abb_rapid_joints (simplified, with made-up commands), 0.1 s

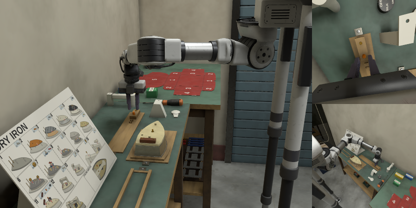R joints -29 96 105 100 86 74 21, 726 -168 858, 0 0 -100, -100 0 0, 25. Torso joints 668. Base. Camera 361 1179 1399, 18 -92 -36, -98 -18 -3
MoveAbsJ [-29.0,96.2,105.1,99.6,86.2,74.2,20.8], v10, fine, tool0;
g_MoveTo 24.6;
Set_torso [667.7];
Set_base [0.0,0.0,0.0];

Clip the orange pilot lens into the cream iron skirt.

MoveAbsJ [-28.6,95.1,106.3,99.1,87.3,73.2,20.7], v60, fine, tool0;
Set_base [-0.1,0.0,0.0];
